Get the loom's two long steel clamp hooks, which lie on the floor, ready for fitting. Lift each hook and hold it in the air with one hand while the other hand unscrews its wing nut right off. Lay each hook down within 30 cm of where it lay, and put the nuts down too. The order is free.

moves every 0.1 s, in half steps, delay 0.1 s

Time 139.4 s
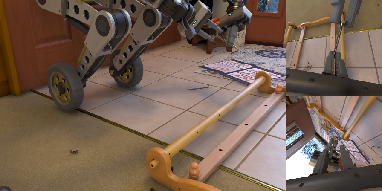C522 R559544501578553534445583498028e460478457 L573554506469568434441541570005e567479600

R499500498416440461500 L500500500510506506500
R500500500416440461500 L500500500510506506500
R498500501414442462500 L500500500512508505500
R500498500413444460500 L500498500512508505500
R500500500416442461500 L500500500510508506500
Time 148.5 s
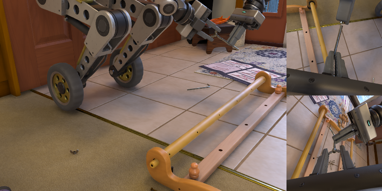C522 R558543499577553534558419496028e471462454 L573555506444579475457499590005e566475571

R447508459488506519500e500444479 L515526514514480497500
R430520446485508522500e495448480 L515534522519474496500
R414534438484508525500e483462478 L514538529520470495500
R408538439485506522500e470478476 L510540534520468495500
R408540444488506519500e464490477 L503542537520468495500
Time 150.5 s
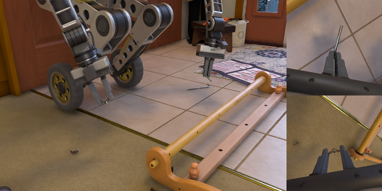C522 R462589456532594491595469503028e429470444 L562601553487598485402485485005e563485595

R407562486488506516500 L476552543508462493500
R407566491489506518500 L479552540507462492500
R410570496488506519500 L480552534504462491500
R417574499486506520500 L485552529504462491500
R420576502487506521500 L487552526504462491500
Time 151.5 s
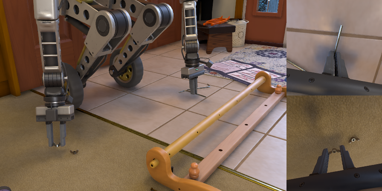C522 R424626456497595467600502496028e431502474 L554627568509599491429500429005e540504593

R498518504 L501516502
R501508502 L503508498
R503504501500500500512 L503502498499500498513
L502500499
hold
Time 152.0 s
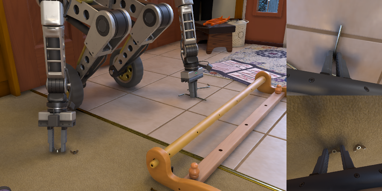C522 R424628457496594467600503496040e430505479 L554629568510599491430500428018e536505589

hold
hold
hold
R499490498 L498492504501500502500
R499476498499500498513 L498482504501500502516e538482527
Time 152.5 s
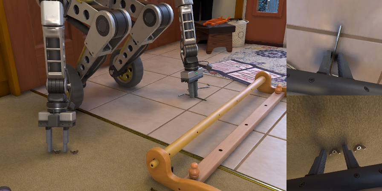C522 R424628457496594467600503496040e430504478 L554628568509599491430500428018e537505590

R500460496496500493500 L505466504501500497500e549474546
R502450495492502486500e466458436 L511454503501500493500e545472559
R506434487490502478514e449450435 L522444502499500489515e543468563
R510416478489502472500e441438432 L532434500499500489500
R510408473489502472513e439434441 L543426499500500488516
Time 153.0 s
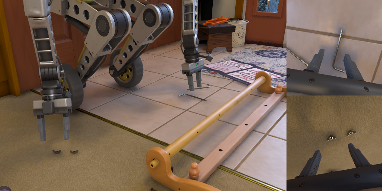C522 R424612454510591460599487495067e421491460 L558615569516598491431505428049e550496605

R508416473491502475500e440438456 L549426497501500490500
R505434476494500481500e450452473 L550434499501500493515
R504458482495500487500 L546444499501500493500
R501478490496500493500 L537458500
L525474500501500497500
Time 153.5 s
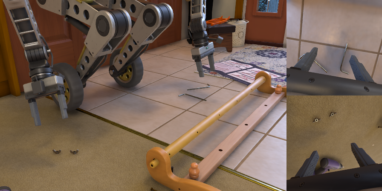C522 R426596448523586454596472495080e411480453 L571599569523597492431510428080e559485613

L513486499499500498500
hold
hold
hold
hold
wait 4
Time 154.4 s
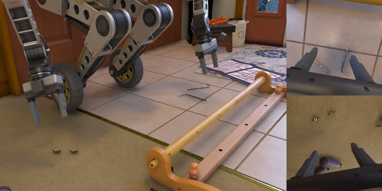C522 R426596448523586454596472495080e411480453 L572597568524597491431511428080e560484614

hold
hold
hold
L501500502
hold
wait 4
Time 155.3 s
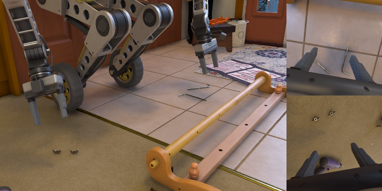C522 R426596448523586454596472495080e411480453 L572597569524597491431511428080e560484614

done
